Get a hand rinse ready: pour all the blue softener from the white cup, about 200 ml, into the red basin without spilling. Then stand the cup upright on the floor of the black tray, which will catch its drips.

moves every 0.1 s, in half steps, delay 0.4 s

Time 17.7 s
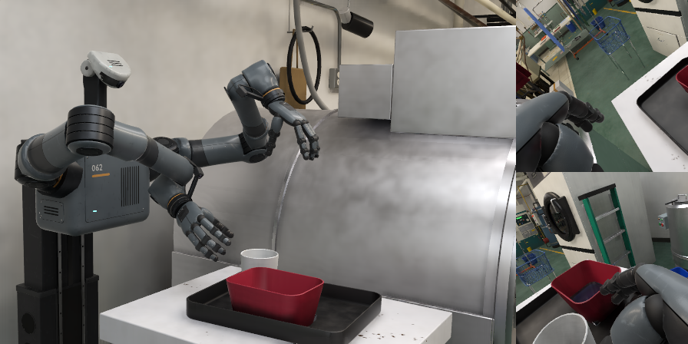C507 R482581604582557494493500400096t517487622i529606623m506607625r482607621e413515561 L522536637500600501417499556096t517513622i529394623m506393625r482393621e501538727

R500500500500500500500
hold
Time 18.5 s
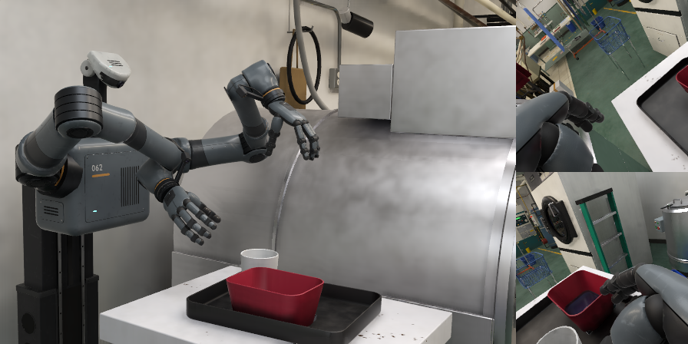C507 R477575604582557494493500400096t517487622i529606623m506607625r482607621e411510562 L522536637500600501417499556096t517513622i529394623m506393625r482393621e501538727

hold
hold
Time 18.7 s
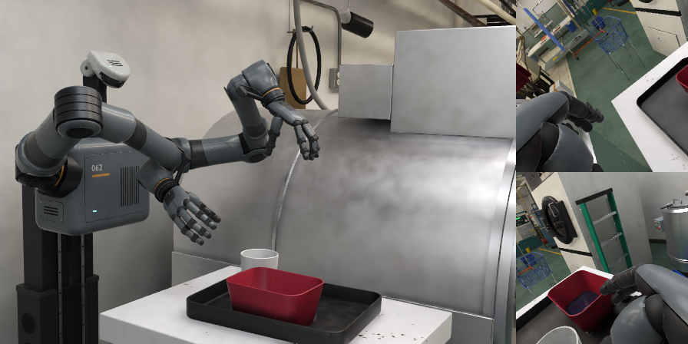C507 R477575604582557494493500400096t517487622i529606623m506607625r482607621e411510562 L522536637500600501417499556096t517513622i529394623m506393625r482393621e501538727

hold
hold
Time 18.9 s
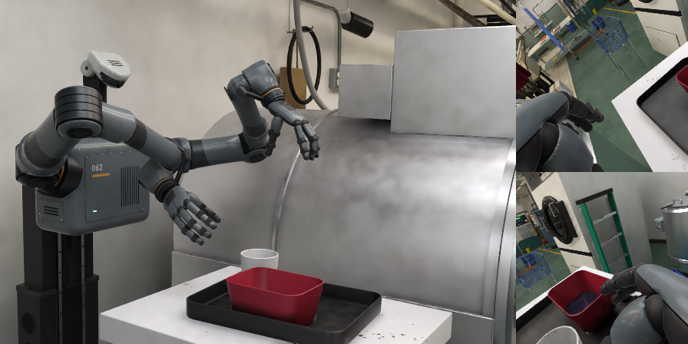C507 R477575604582557494493500400096t517487622i529606623m506607625r482607621e411510562 L523536637500600501417499556096t517513622i529394623m506393625r482393621e501538727

hold
hold
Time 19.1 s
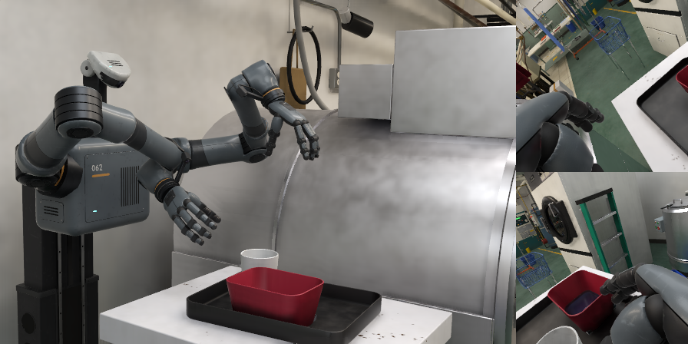C507 R477575604582557494493500400096t517487622i529606623m506607625r482607621e411510562 L522536637500600501417499556096t517513622i529394623m506393625r482393621e501538727

hold
hold
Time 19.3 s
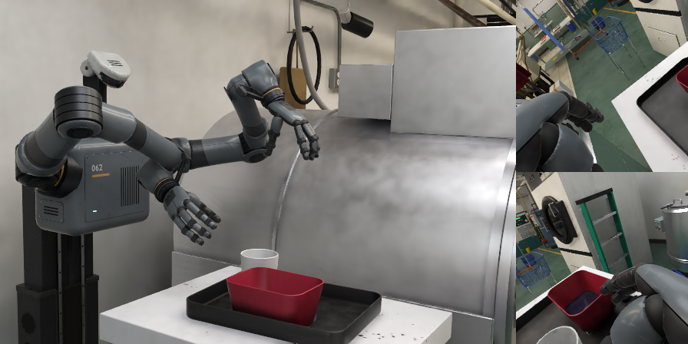C507 R477575604582557494493500400096t517487622i529606623m506607625r482607621e411510562 L522536637500600501417499556096t517513622i529394623m506393625r482393621e501538727

hold
hold
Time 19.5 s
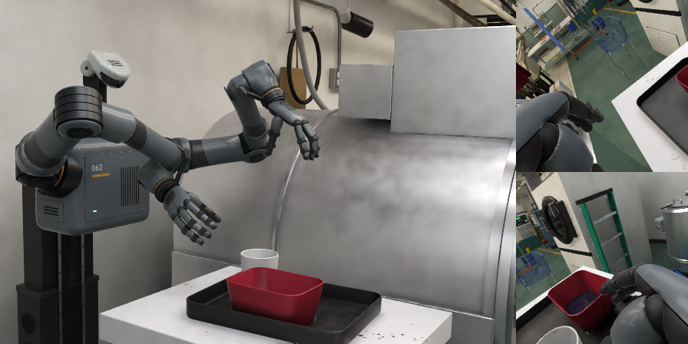C507 R477575604582557494493500400096t517487622i529606623m506607625r482607621e411510562 L523536637500600501417499556096t517513622i529394623m506393625r482393621e501538727

done
